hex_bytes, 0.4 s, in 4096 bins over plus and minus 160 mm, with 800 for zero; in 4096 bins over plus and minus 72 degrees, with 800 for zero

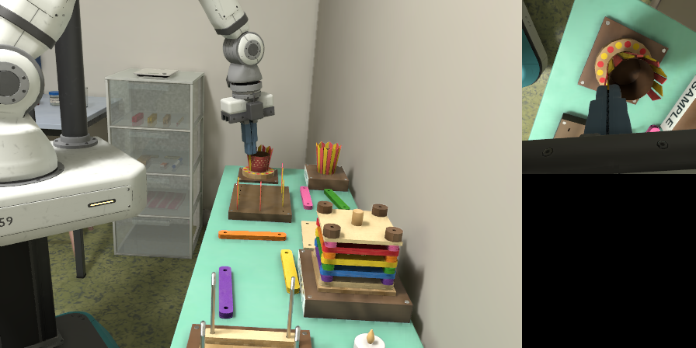R -9 281 1037, 11 99 6, 87 -13 48, 0. Camera 1040, 2 31 95, 100 -5 0

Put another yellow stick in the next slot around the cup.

8047FF822800800800FEE
